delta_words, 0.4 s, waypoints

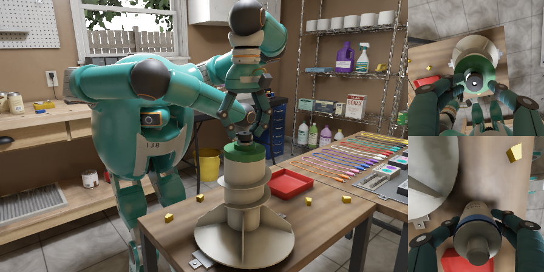R 109 411 782, 0 100 1, -56 -1 83, 53, tips 0 -35 145, 12 34 146, -12 36 146. L 86 169 590, -1 100 0, -93 0 -36, 41, tips 0 30 145, 12 -29 146, -12 -29 146. Base. Camera 459, -1 29 96, 100 3 0

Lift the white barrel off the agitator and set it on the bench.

R up 46 tipaway 0 open 21t500489500i500511500m500508500 L right 1 down 4 tipaway 0 close 12t500493500i500507500m500507500 B500500500
